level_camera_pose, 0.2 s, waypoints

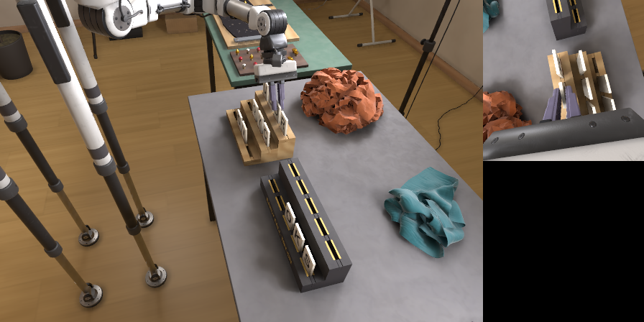R 102 583 785, 10 90 -42, -97 0 -24, 10. Base. Camera 710, 0 72 69, 100 0 0
R526646446510590458403500476010 B500500500

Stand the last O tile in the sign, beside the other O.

R526646446510590458403500476000
